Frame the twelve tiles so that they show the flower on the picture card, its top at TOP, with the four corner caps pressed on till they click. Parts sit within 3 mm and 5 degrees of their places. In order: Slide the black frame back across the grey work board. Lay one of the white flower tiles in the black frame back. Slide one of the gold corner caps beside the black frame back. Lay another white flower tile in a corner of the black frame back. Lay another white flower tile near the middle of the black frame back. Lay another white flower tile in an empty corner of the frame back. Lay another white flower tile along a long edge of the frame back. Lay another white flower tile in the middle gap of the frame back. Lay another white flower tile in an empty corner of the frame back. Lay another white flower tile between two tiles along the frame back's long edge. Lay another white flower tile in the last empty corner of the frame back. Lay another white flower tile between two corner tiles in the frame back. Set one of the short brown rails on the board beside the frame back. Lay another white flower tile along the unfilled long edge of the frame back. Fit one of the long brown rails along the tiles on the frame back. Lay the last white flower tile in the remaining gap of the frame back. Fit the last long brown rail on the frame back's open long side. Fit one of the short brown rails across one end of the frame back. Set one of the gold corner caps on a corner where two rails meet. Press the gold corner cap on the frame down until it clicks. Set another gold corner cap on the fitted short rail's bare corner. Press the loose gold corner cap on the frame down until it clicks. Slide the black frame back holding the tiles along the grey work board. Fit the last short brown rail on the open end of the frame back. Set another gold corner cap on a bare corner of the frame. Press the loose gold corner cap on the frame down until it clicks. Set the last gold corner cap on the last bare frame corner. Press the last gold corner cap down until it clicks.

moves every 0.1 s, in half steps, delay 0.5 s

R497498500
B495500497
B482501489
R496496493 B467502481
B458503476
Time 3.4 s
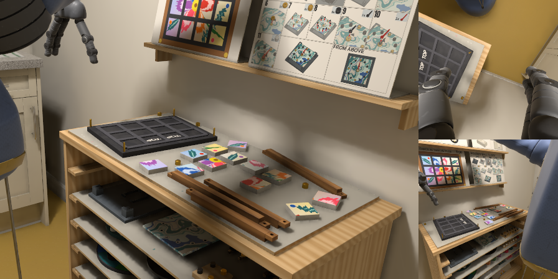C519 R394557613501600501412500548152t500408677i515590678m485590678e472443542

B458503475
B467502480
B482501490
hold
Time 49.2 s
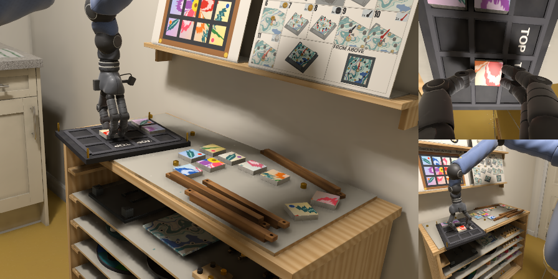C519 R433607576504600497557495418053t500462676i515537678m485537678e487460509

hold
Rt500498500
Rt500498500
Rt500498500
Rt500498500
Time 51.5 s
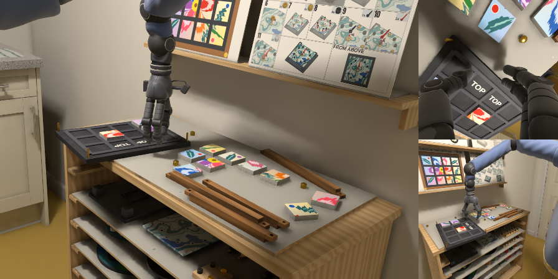C519 R476603560501600499466499406061t500457676i515541678m485541678e519465474

R513500493500510497500
R503498497
hold
R497496500500500500500
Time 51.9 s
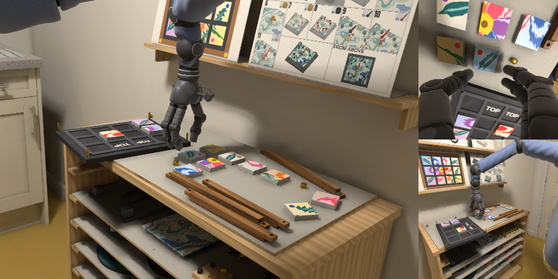C519 R493604555500600500435499424061t500457676i515541678m485541678e526469462

hold
hold
hold
hold
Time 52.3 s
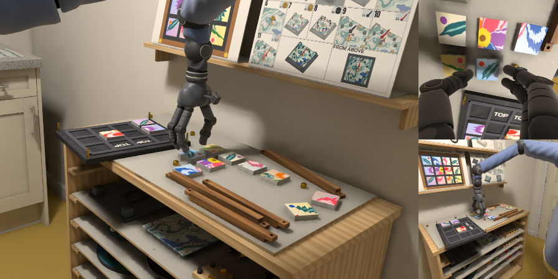C519 R496605553500600500430500429061t500457676i515541678m485541678e527470461

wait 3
R496510502
R494522503503500500500
R496526502
R499522499i500499500
R499516499t500503500i500497500m500497500
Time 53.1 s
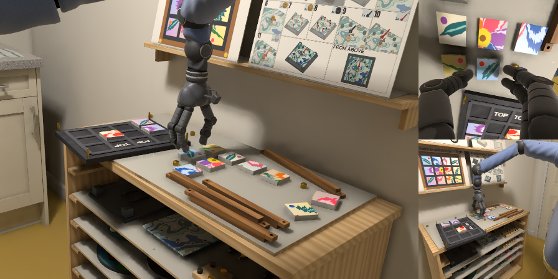C519 R496604553500600500430500429061t500457676i515541678m485541678e527470461

R497510500t500502500i500499500m500499500
Rt500504500i500497500m500497500
Rt500501500i500500499m500499500
Rt500504500i500496500m500496500
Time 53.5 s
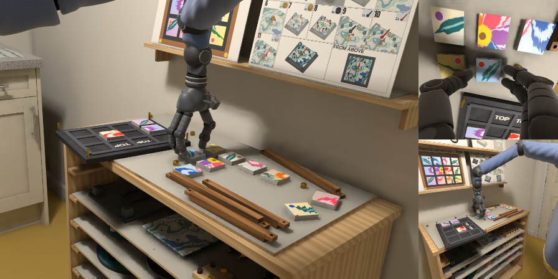C519 R496610554500600501430501429061t500457676i515541678m485541678e527474462

Rt500500501i500495500m500495500
Rm500499500
Rt500504499i500498499m500498499
Rt500511498i500496499m500495499
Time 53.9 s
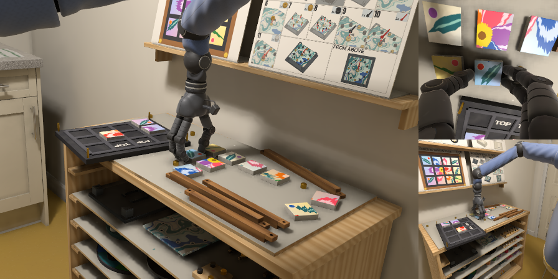C519 R496612554500600501430501429057t500459676i515539678m485539678e527475463

Rt500515496i500493498m500492498
Rt500513497
Rt500513497i500490498m500490498
hold
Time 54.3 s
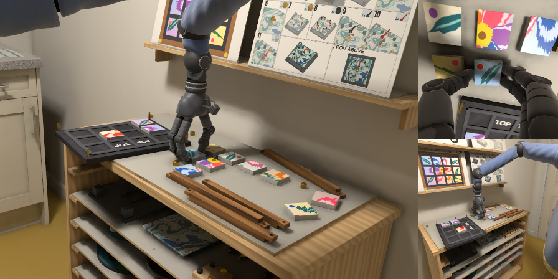C519 R496612554500600501430501429056t500458677i515536678m485537678e527475462

hold
R496470502500506500500e497484497
R492444506500512500500
R483450515501528501500
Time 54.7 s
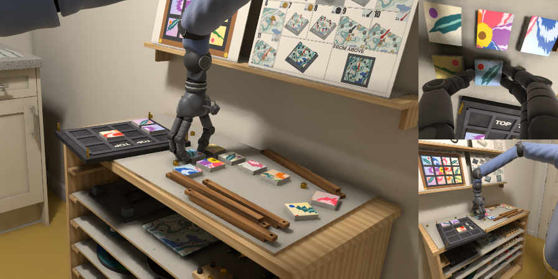C519 R496612554500600501430501429053t500462676i515537678m485537678e527475463

R475472523501546501500
R473486532500558503500e495516523
R471492536502564504500e494522527
R470496535502564504500e498522520
R470496532502562504500
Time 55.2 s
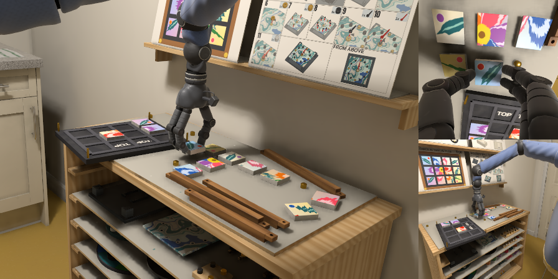C519 R494604555500600502422501437053t500462676i515537678m485537678e527471462

R470494532502562504500
R468494533500564506500
R470494535500564506500e495526523
R470496535502564507500e495522520
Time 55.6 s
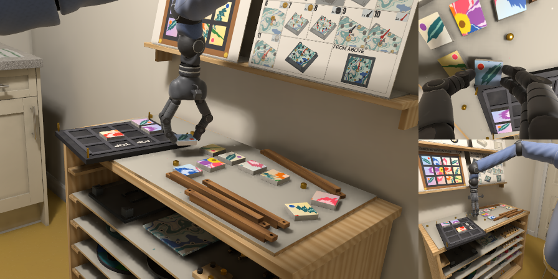C519 R488602563498600503402499480053t500462676i515537678m485537678e525474467

R470496535502562507500
R471494533500562506500
R473494529500556506500
R477496525500546506500
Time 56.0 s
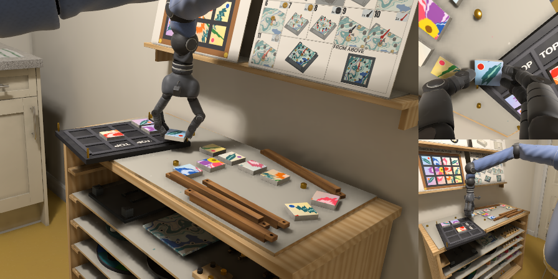C519 R482602571496600505404495528053t500462676i515537678m485537678e524479472

R484496517499534504500
R488496510500522503500e495508511
R492496506501512501500
hold
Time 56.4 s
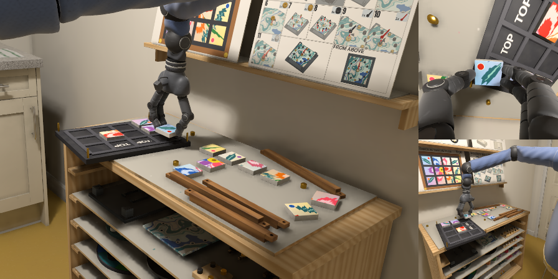C519 R476601578494599508427490568053t500462676i515537678m485537678e523484476

hold
R497498500500500500500
hold
hold
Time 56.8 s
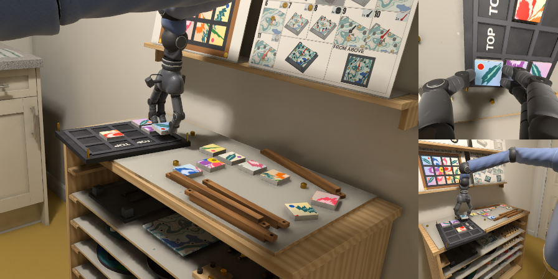C519 R474601581493599509442489581053t500462676i515537678m485537678e522486478

R499496499
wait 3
R500506500501502499500
R501516499503502497500
R501520499
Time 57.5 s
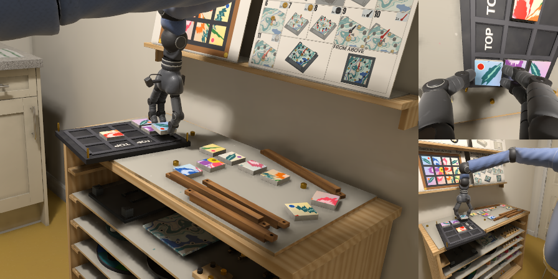C519 R474601581493599509442488581053t500462676i515537678m485537678e522486478

R499516499
R497512500
R497506500t500509498i500492499m500492499
R497502500t500503500i500497500m500497500
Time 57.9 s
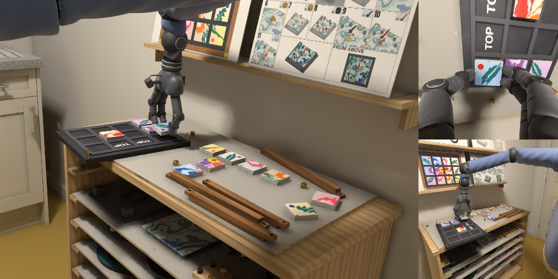C519 R474603581494599510443488581053t500462676i515537678m485537678e522487478

Rt500499500i500501500m500501500
Rt500498500i500502500m500502500
Rt500497500i500503500m500503500
hold
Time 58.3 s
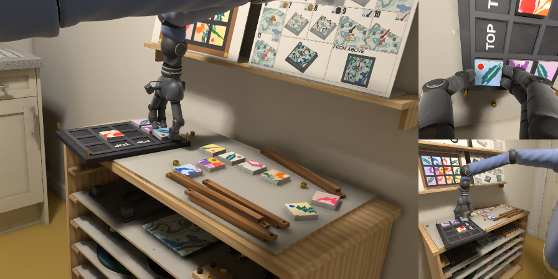C519 R474606581494599511443488581053t500462676i515537678m485537678e523489479

Rt500498500
Rt500498500
hold
hold
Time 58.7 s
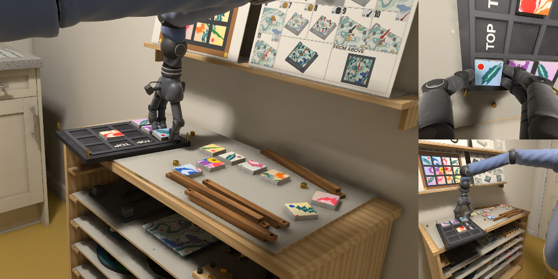C519 R474607581494599511443488581058t500460677i515540678m485540678e522489479

R505476491500496500500
R518458481500486497500t500499500i500502500m500502500
R539466471500472494500t500498500e513468466
R554488460500458494500e517476458
R569496453498446493500e521482451
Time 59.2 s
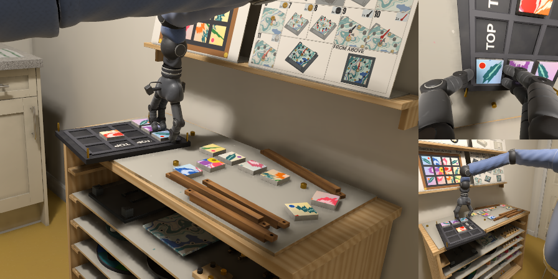C519 R474607581494599511443488581061t500457676i515541678m485541678e523489479

R579500448498438493500e521482448
R579502445498436493500
R578500447498436493500
R579498445498436493500
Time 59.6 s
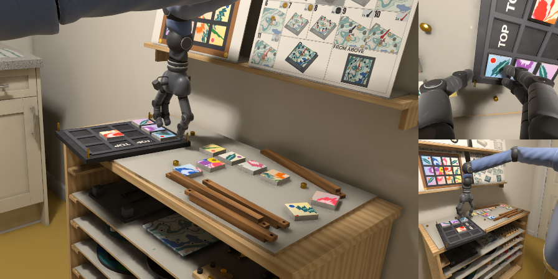C519 R483601575495599510427490568064t500456676i515542678m485542678e525483471

R579500445497438494500e513480454
R582500445497436494500
R581500447497436494500
R578500447497436494500e514506459
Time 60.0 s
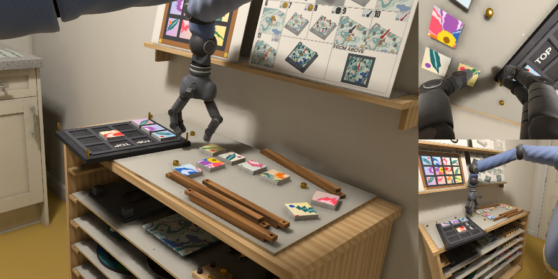C519 R501602563496600507403495526064t500456676i515542678m485542678e530479459

R578500447497438494500e517518456
R568500451497446494500
R556502462498456496500
R539502473497466497500
